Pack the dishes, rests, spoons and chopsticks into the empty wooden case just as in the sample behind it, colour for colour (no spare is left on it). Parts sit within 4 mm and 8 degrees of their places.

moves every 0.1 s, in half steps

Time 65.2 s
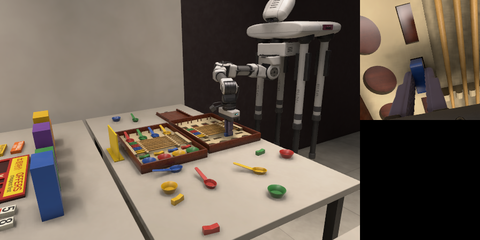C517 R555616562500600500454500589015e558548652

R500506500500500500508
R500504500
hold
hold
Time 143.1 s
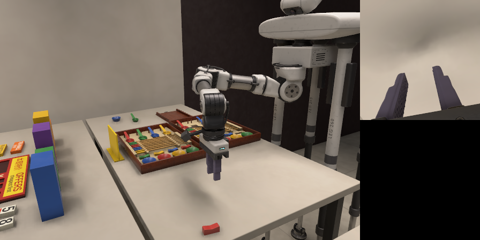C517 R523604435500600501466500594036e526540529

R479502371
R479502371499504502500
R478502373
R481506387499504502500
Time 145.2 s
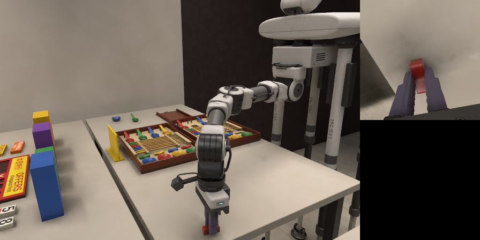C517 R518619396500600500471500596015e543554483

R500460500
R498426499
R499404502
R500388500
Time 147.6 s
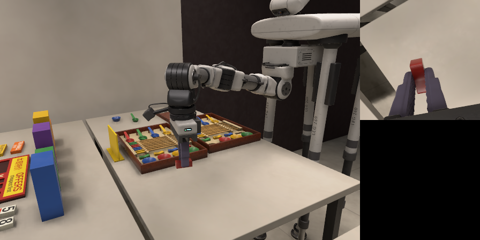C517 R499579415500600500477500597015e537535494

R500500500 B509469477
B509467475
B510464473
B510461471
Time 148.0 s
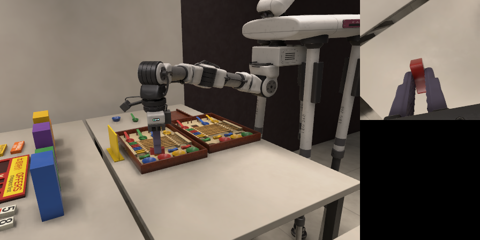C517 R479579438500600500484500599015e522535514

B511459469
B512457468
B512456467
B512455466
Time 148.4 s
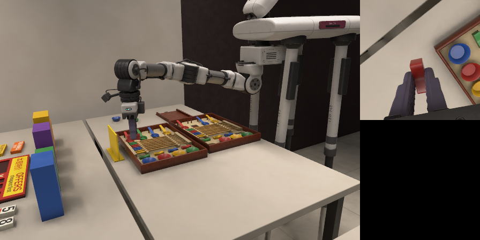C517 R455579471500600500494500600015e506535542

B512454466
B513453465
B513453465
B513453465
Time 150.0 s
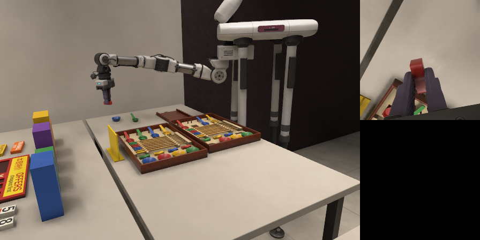C517 R396579603500600500528500596015e467535655

B505482487
B504486490
B503491493
B501495496
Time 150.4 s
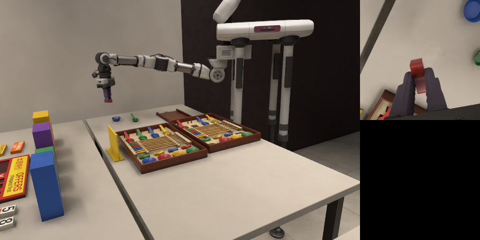C517 R393579615500600500530500595015e466535666

hold
hold
hold
hold
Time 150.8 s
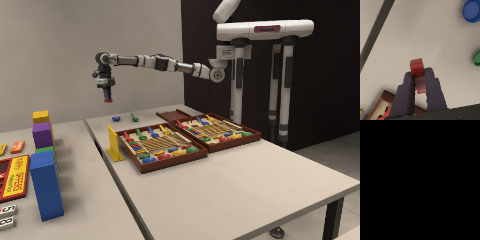C517 R393579615500600500530500595015e466535667

hold
R503482499
R508468497
R539478490500496500500
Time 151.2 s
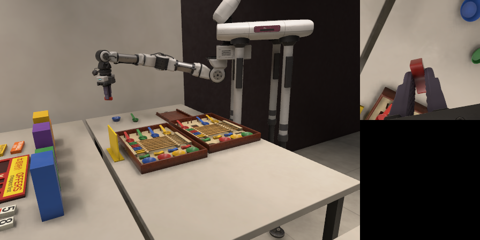C517 R395575614500600500530500595015e467533666

R571500483500490500500
R595512478498488499500
R613514472498486499500
R627516469501484498500
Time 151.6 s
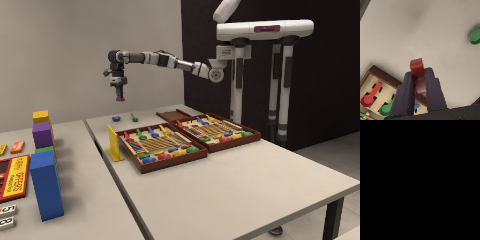C517 R415577609499600500521500598015e467530682

R631516469501484498500
R629518468499484497500
R629518468499484497500
R629516468501484498500
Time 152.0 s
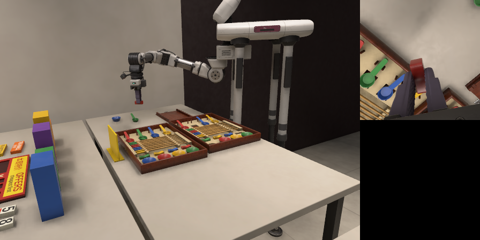C517 R442581603500600500510500599015e468528689

R630516466501484498500
R630516466498484499500
R630518466498484499500
R629518468501484498500e497500471
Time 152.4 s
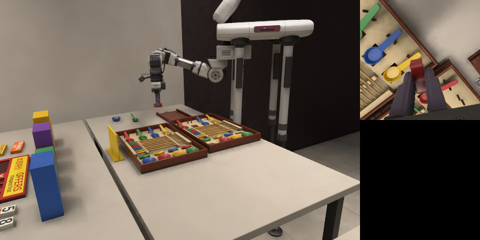C517 R469585596499600500499500600015e469526687

R627516467501484498500
R627516467500484500500
R627516467500484500500
R629518468499484497500e500504431
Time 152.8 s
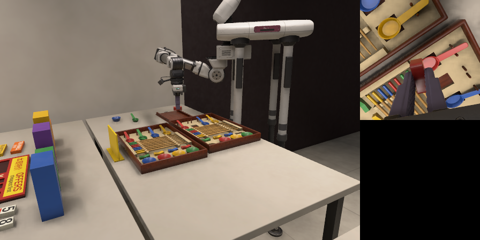C517 R495588589499600500487500599015e469525677

R627518467499484497500e494532420
R627516467498484499500e499532411
R625516468500484500500e513512404
R627516469500484500500e526498398
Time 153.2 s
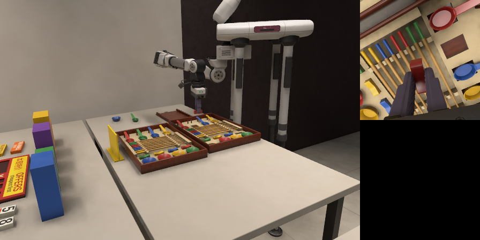C517 R522592583500600500476500597015e469529659

R627516469500484500500e531498396
R627518467501484498500
R626516467501484498500
R625518468498484499500
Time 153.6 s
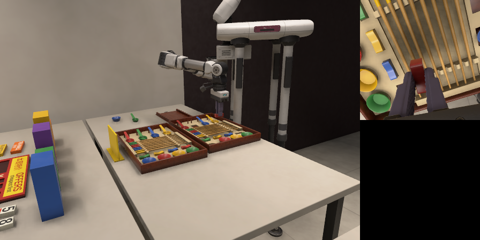C517 R546595577500600501466499594015e478528636

R623520468498484499500
R608534472500486500500
R577556481500488500500
R541564490499490497500
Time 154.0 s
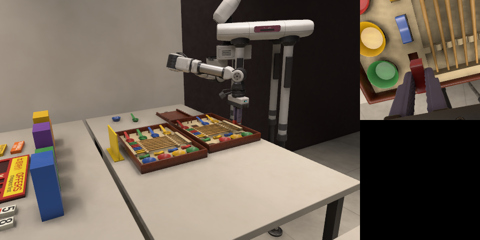C517 R569604571499600500456499590015e491531617

R514550497499494497500
R503530499
R500514500
hold
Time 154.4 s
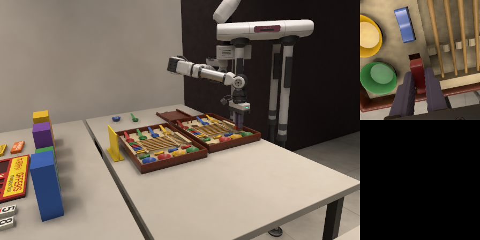C517 R570610571500600500454500589015e492534615

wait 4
R498498499
hold
hold
hold
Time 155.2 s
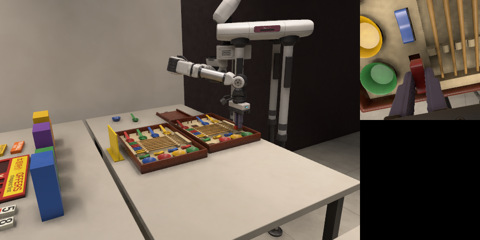C517 R569610571500600500454500589015e492534615

R503512497
R505524493
R505530493
R503528499
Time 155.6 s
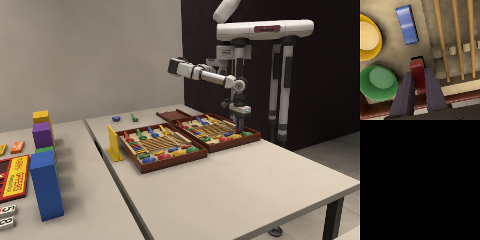C517 R570615569500600500454500589015e493537613

R499520502
R500512500500500500510
R500508500500500500508
hold
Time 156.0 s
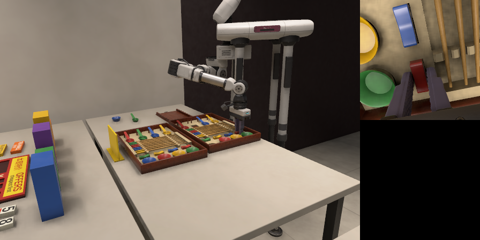C517 R570617570500600500454500589025e493538613

hold
R500500500
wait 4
R500474500
R495448502500498500500e493480512
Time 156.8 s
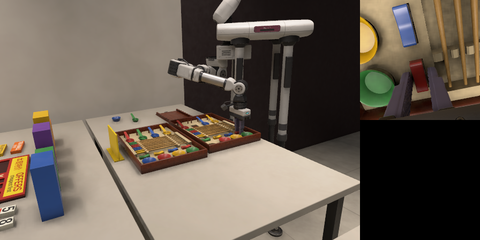C517 R570616570500600500454500589023e493537613

R467436517500488500500e469472539
R434442536500478500500e447476567
R406462551500470500500e428488592
R393484558500466500517
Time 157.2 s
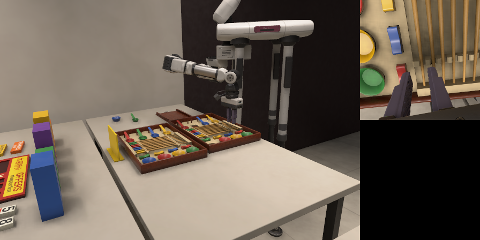C517 R558604576500600500442501582023e483533625

R387496562502466501500
R386500564502468501500
R387500562500468500500
R387500562500466500500
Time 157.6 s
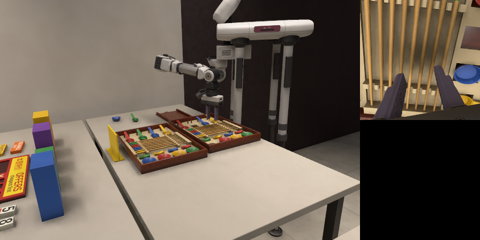C517 R537604588500600500427500568040e469534652

R387500562502466501500
R387500562502466501500e478524634
R387500562500466500500
R387500562500466500500
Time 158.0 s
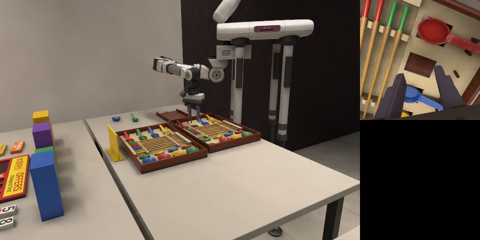C517 R510603602501600500411501545040e465539680

R387500562501466503500
R387500560501466503500
R387500562500466500500
R387500562500466500500
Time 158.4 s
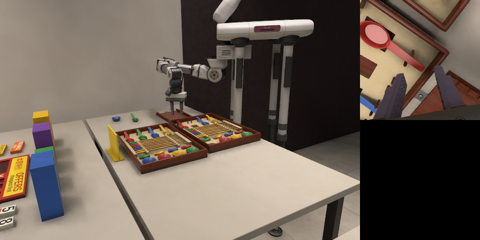C517 R487603615500600500403500523040e468542704

R387500562500466500500e526524575
R387502562502466501500
R385502561500466500500
R385500561499466502500
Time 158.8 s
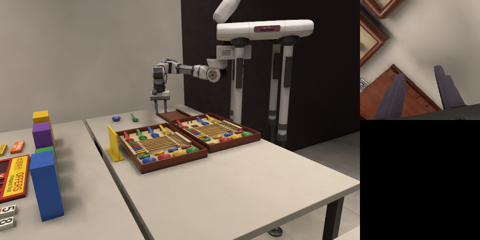C517 R462604628501600500400501499040e473546718

R387500562499466502500
R387500560502466501500
R387500560502466501500
R390500559500466500500
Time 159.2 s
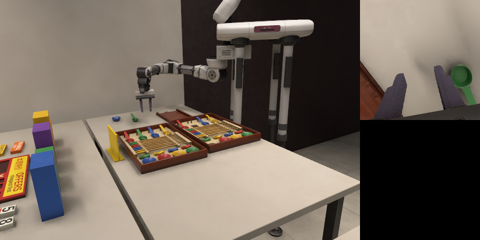C517 R439604641501600500403501475040e476548724

R400502555499470502500
R417504544501476503500
R443504529501482503500
R465504516500488500500
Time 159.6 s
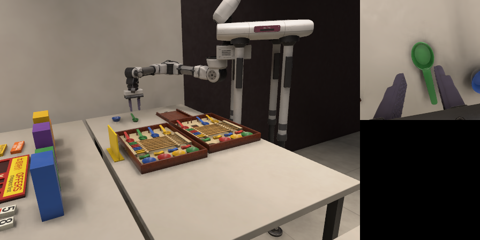C517 R421604651500600500409500458040e476549723

R484504507
R495502502
hold
hold
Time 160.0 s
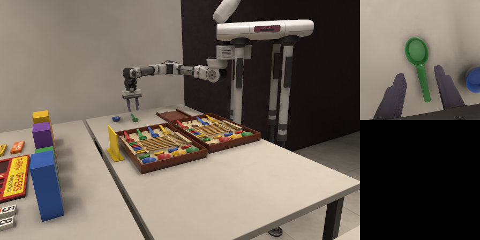C517 R419605652500600500410500456040e476549723

R493504519502502501490
R488510536502504501500
R490524530
R496538511
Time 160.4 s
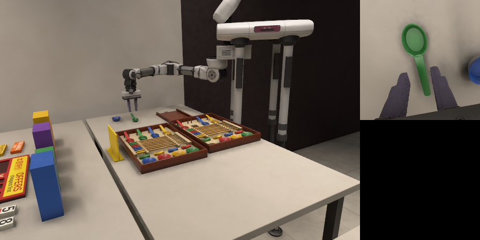C517 R418608657500600501409500457030e477550725

R500552500
R500558500
R500546500
R500528500497500501479
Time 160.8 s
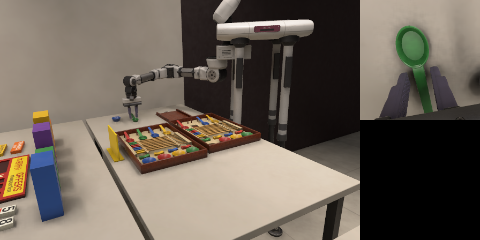C517 R417618657500600501409500457030e477556725

Re501512503
R500502500500500500500
hold
hold
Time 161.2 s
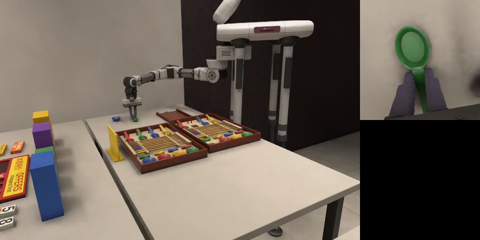C517 R417619657500600500410500457014e477557726

hold
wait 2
R500482500
R503462499
R516434493
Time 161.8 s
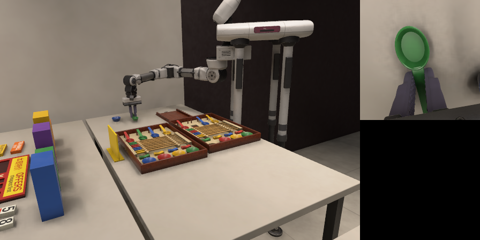C517 R418615657500600500410500457014e477555726

R535422484
R567436467
R594464454
R610486447500498500500e504496506
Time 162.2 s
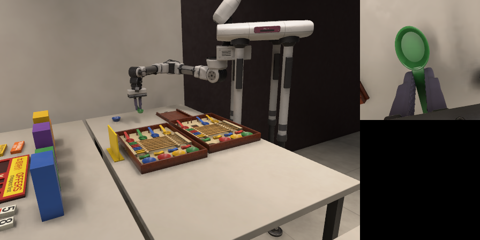C517 R430603651499600500410499457014e479548728

R615496445
R615500445
R613502444499498497500
R613500444
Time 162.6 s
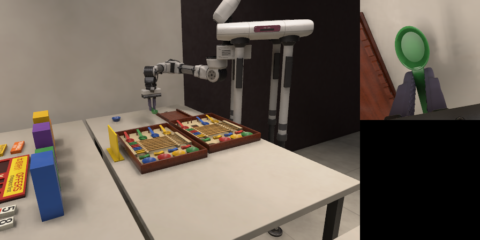C517 R454602640499600500410499456014e478547727

R613500444
R612500446
R613502444500498500500
R613500444
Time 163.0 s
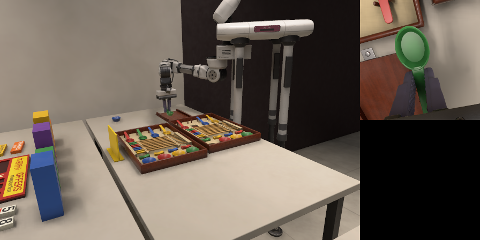C517 R477603628499600500410499455014e473545718

R610500445
R610502447
R607506448499498497500e471498406
R591512455e476506409
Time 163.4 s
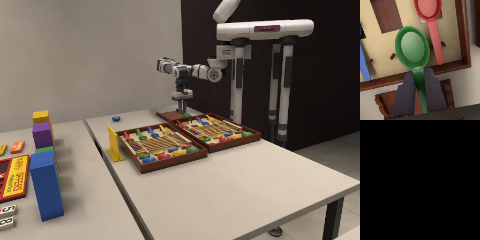C517 R500603617499600500411500455014e467542701

R573520465e483506424
R545524479
R521522491
R503514497
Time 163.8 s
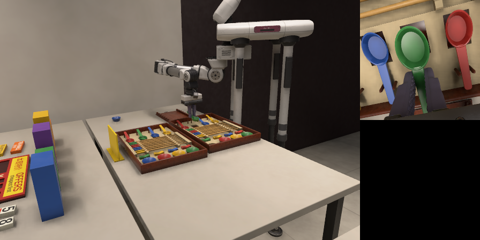C517 R511607612500600500411500454014e465544689

R500506500
hold
hold
R496514499
